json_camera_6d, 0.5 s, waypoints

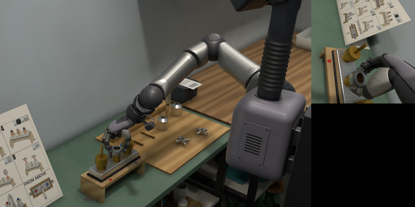R -119 140 1486, -5 90 44, -100 -4 -5, 28, tips 12 19 104, 21 59 106, 5 60 106, -8 36 47. Base. Camera 928, 7 -89 -45
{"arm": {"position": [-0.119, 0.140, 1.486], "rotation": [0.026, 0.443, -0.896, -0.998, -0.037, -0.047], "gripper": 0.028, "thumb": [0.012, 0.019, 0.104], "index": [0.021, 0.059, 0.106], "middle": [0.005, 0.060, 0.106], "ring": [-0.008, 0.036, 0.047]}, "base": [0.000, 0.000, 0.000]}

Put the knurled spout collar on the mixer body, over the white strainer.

{"arm": {"position": [-0.119, 0.140, 1.485], "rotation": [-0.947, 0.079, -0.311, -0.314, -0.437, 0.843], "gripper": 0.013, "thumb": [0.015, 0.036, 0.100], "index": [0.019, 0.049, 0.103], "middle": [0.004, 0.051, 0.103], "ring": [-0.008, 0.036, 0.047]}, "base": [0.000, 0.000, 0.000]}
